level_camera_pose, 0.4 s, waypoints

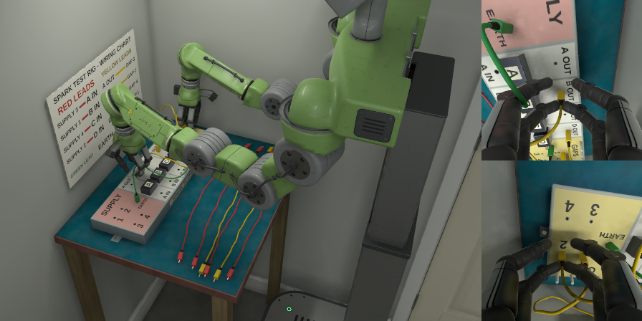R -159 1018 1414, -9 100 1, -22 -1 -98, 24, tips 18 -20 147, 18 20 147, -18 9 143, -18 -9 143. L -300 1018 1177, 5 100 7, -86 1 51, 26, tips 18 21 146, 18 -21 147, -18 -9 143, -18 8 142. Base. Camera 1092, 1 64 77, 100 -2 0
R460755604491600501478499402024t500500500i500500500m500500500r500500500 L425754544505600507414501551026t500500500i500500500m500500500r500500500 B500500500

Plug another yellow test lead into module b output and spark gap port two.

R461756603491600501478499402024m500487494r500513494 L425756544505600508414500551025m500515492r500487494
